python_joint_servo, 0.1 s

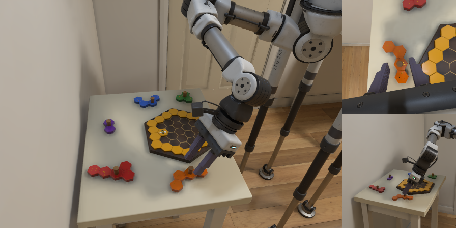R joints 45 104 -96 127 -114 78 95, 721 105 898, 51 -7 -86, -13 -99 0, 40. Torso joints 602. Camera 999 422 1390, -42 -65 -63, -86 51 4
arm.servo_j([0.777, 1.813, -1.674, 2.209, -1.987, 1.363, 1.659])
arm.gripper.move(0.040)
torso.move(0.602)

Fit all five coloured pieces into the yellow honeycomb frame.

arm.servo_j([0.770, 1.790, -1.711, 2.190, -2.025, 1.345, 1.657])
arm.gripper.move(0.024)
